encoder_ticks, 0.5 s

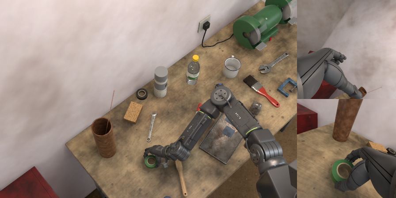R joints 15 79 -42 117 23 -64 121, 463 -416 54, 31 18 -94, 50 -87 0, 55, tips 13 6 105, 20 74 105, 5 74 105, -8 34 51, -18 33 46. L joints 77 52 -26 140 -113 64 -54, 387 68 565, 17 -98 -12, -98 -16 -12, 81, tips 13 10 103, 18 -89 104, 3 -89 105, -11 -90 102, -24 -88 86. Torso joints 826. Camera 636 168 1684, -13 -48 -87, -96 27 0
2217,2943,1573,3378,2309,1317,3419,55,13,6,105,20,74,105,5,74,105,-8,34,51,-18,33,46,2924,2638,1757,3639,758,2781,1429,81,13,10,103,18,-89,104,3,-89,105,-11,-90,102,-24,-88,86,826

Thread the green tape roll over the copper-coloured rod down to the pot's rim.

2248,3212,1619,3376,2553,1542,3361,40,14,24,103,19,67,105,5,62,103,-8,34,48,-18,35,43,2923,2639,1757,3639,758,2781,1429,81,13,10,103,18,-89,104,3,-89,105,-11,-90,102,-24,-88,86,826
